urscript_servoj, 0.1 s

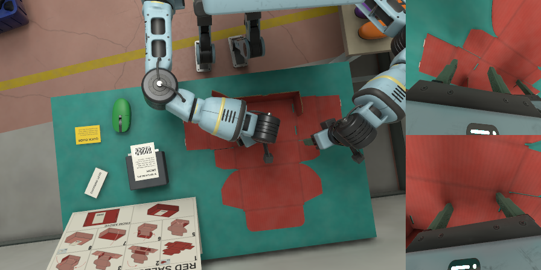R joints 131 12 -96 80 -84 85 -133, 560 -16 815, 2 1 -100, 36 -93 0, 99. L joints 138 33 -95 82 -76 90 -115, 595 175 890, 0 -9 -100, 28 -96 9, 70. Torso joints 272. Base. Camera 603 -208 1869, -6 2 -100, 13 99 1
servoj([2.2900, 0.2062, -1.6780, 1.4049, -1.4683, 1.4913, -2.3203]) # right
rq_move(25) # right
servoj([2.4146, 0.5712, -1.6594, 1.4347, -1.3258, 1.5626, -1.9990]) # left
rq_move(92) # left
set_torso([0.272])
set_base([0.000, 0.000, 0.0000])

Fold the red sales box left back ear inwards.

servoj([2.2589, 0.2054, -1.6999, 1.4037, -1.4858, 1.4668, -2.3279]) # right
rq_move(23) # right
servoj([2.3731, 0.5256, -1.6596, 1.3221, -1.3605, 1.5642, -2.2424]) # left
set_base([0.000, 0.000, -0.0001])
